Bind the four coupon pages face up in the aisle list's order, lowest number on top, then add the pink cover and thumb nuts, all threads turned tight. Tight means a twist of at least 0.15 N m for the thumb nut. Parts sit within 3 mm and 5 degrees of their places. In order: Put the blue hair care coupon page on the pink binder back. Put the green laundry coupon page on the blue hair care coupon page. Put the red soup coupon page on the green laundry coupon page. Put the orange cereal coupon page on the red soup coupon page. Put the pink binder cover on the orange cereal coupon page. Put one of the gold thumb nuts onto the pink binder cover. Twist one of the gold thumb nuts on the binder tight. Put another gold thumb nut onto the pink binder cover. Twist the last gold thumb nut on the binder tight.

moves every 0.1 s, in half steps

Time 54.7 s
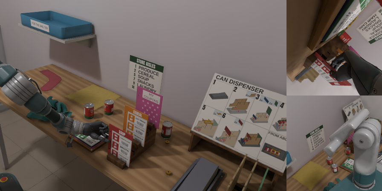C528 R477689489581500441558519579005t515536625i524556626m506556626r490540566l479539560e392615461

Rt500505500i500494500m500495500
Rt500504498i499496498m500498498
Rt501513495i498493497m499495497r500501498l500501498
Rt502521491i497490495m499493495r500500497l501500497
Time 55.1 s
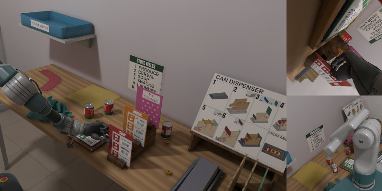C528 R478689488581500441558519579000t515537624i524554626m506552625r490540565l478539559e392615461

R496496501t503522491i497489495m499492496l501501497
R493490504t503522491i497487495m499491496r500500497l501501497
R487480509t502521491r500500497
R480470513l500500498
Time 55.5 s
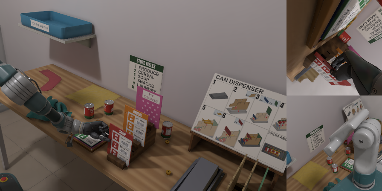C528 R477687489581501441558519579000t515539624i523554626m505551625r490540562l479540555e392614460

R465460521r500500497l500500498
R450456533
R437460544m500492495r500501497l500501498
R428466554e504492501
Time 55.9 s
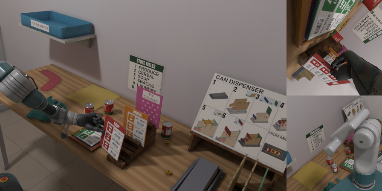C528 R467679496581501441558519580000t515539624i523553626m505552626r490540559l479540553e392609456

R420472558
R417474563r500501499l500501498
R415478560498500501500
R422480558494500505500
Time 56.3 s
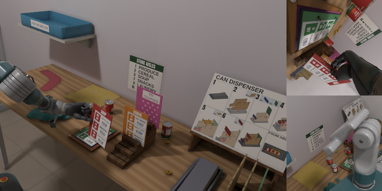C528 R450674508581501441557520580000t514539624i523553626m506552625r490541557l478542551e392610457

R438488553486498512500r499501499
R455498547477496522500
R474508538465492533500e513492519
R488516534458490544500
